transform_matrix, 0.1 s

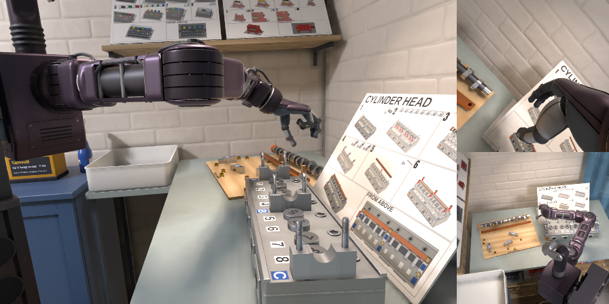R 477 -469 165, 20 -24 -95, 75 -58 30, 44, tips 12 11 104, 20 68 105, 5 68 105, -8 34 55, -18 33 50. Base. Camera -203 -811 294, 74 64 -21, 65 -76 -5
matrix: 0.628 0.753 0.197 0.477 0.776 -0.584 -0.239 -0.469 -0.065 0.303 -0.951 0.165; gripper: 0.044; thumb: 0.012 0.011 0.104; index: 0.020 0.068 0.105; middle: 0.005 0.068 0.105; ring: -0.008 0.034 0.055; little: -0.018 0.033 0.050
base: 0.000 0.000 0.000

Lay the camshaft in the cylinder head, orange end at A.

matrix: 0.626 0.753 0.200 0.528 0.777 -0.582 -0.240 -0.442 -0.065 0.306 -0.950 0.163; index: 0.020 0.069 0.105; middle: 0.005 0.069 0.105
